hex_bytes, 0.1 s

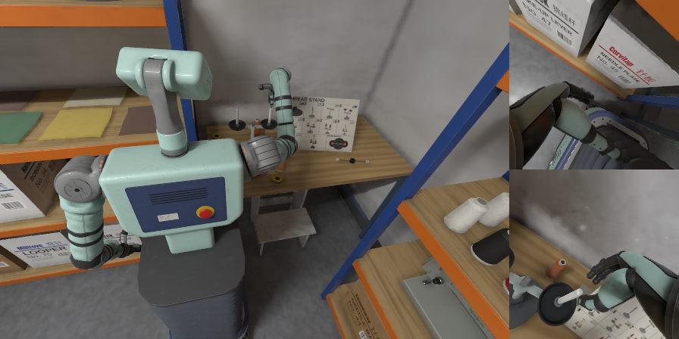R 115 591 1069, -3 100 1, 2 -1 100, 29, tips 12 19 105, 20 60 105, 5 60 105. L -471 1151 569, 87 43 25, 50 -81 -32, 81, tips 13 10 103, 18 -89 104, 3 -89 105. Base. Camera 1657, 4 70 71, 100 -6 0

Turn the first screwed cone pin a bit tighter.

800800800800800800A5C800800800800800800800800800800800800800800800000800800800800800800800800800800800800
